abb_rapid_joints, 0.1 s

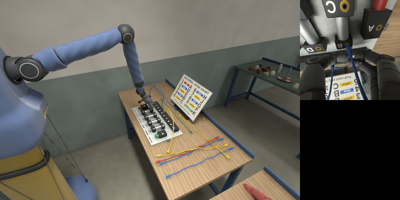R joints -9 108 -68 99 -3 -21 96, 271 -1009 929, 19 -46 -87, 98 2 21, 4, tips 0 -17 159, 15 15 160, -15 5 160. Torso joints 925. Base. Camera -902 -632 1847, 79 -24 -57, -31 -95 -2
MoveAbsJ [-8.8,107.5,-68.0,99.3,-2.8,-20.6,95.7], vmax, fine, tool0;
g_MoveTo 4.3;
Set_thumb [0.0,-16.7,158.6];
Set_index [15.2,15.0,160.4];
Set_middle [-15.2,5.1,160.3];
Set_torso [924.5];
Set_base [0.0,0.0,0.0];

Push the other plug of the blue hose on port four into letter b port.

g_MoveTo 0.0;
Set_thumb [0.0,0.1,148.9];
Set_index [15.2,1.9,152.8];
Set_middle [-15.2,-5.3,152.6];
